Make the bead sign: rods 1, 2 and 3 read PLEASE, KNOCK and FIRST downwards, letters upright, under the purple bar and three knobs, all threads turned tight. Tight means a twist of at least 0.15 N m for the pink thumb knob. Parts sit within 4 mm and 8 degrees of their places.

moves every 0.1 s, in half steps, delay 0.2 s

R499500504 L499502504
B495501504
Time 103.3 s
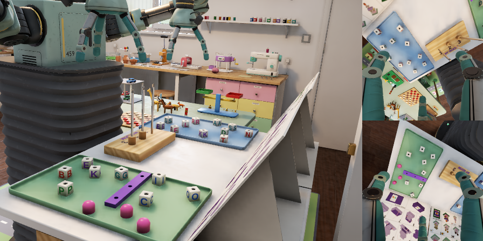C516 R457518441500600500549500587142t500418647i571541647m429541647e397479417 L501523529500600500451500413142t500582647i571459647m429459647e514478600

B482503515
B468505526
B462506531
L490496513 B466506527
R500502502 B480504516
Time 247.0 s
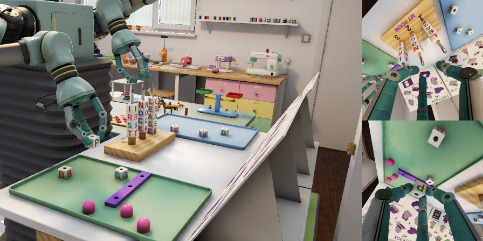C516 R449568441547586481538500592020t500469648i510506648m490506648e366526420 L469539505544586476549499587033t500540646i514491647m485491647e484463577

R568416605 L561562612500542500500
R566416604500504500500 L558580601500542500500
R564418606 L552598586500542500500
R561422610 L550610576500542500500
R558432617500502500500 L545620565500542500500
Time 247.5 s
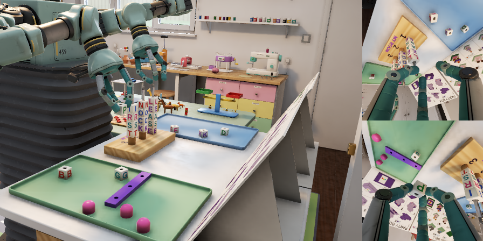C516 R464550463546587480539500592020t500469648i510506648m490506648e396517424 L480545528535586464573500569033t500540646i514491647m485491647e498481609

R551440624500502500500e607418570 L544624559500540500500
R542454633e602424579 L541624554500538500500
R532466640500502500500e595432584 L539618552500534500500
R522480645500502500500e590438594 L530598543
R515490646e583446599 L522572531498514498500
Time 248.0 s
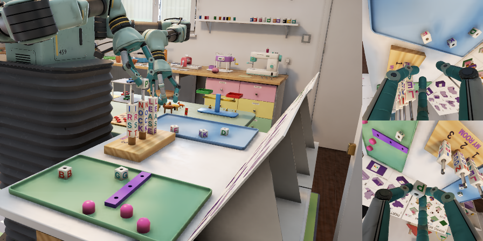C516 R476537486545587479541500591020t500469648i510506648m490506648e421499438 L489568540523587456589500546033t500540646i514491647m485491647e498508635

R512500643500502500500e576456604 L511544520
R509508633e565468598 L506522511
R507520604e548492574
R504528569e530512545
R501526535
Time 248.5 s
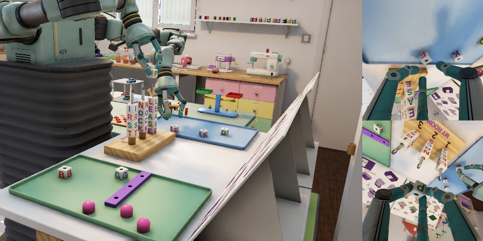C516 R479534513545587478543500590020t500469648i510506648m490506648e440487460 L493581546518586453593500537033t500540646i514491647m485491647e494517643

hold
R499506506
hold
hold
R497508506 L500506502
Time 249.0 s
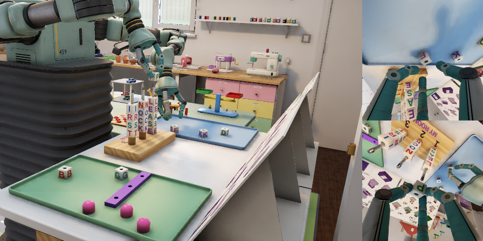C516 R480538522545587479543500590020t500469648i510506648m490506648e444488468 L494581546519586453593500537033t500540646i514491647m485491647e494517643

R495516505498498498500 L500510500
R495522505498496498500 L500518498
R497524504496496497500 L501524496
R498524502 L501530494
R500524502498498498500 L503534492
R499526504 L503534494
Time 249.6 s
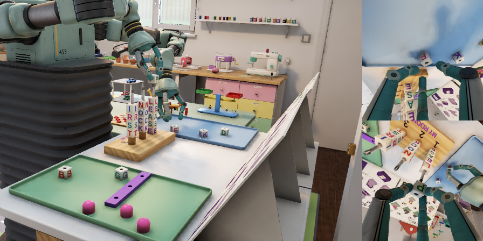C516 R479541522546586479541500591020t500469648i510506648m490506648e445489468 L494583545519586453593500537033t500540646i514491647m485491647e494519643

R499528504 L503530494
R497530504 L503524496
R497530504e496534485 L502520498
R499532504e496536485 L500516498500500500500
R500532502e494536483 L500514500
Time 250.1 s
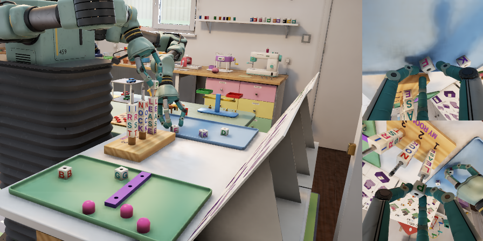C516 R479546522547586479541500591020t500469648i510506648m490506648e446493468 L494589544518586453593500537033t500540646i514491647m485491647e494523641

R500528502e494532485 L500510500
R500524502e493530481
hold
hold
R499504504
